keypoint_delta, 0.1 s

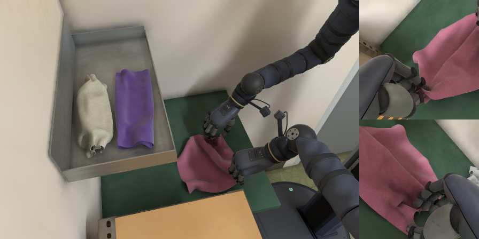R 139 785 585, -3 100 -2, -89 -4 -46, 28, tips 16 27 123, 21 69 124, 4 72 125, -13 73 122, -28 75 109. L 182 733 406, -5 100 -1, 100 5 1, 0, tips 16 -51 120, 24 -57 126, 4 -52 124, -12 -49 122, -27 -51 109. Camera 818, 0 76 64, 100 1 0

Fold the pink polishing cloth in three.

R500506500506501503493500497t500495501i500503501m500501501r500500500l500500500 L500500500500500500500500500t504480488i496522491m501507496r500500500l500500500
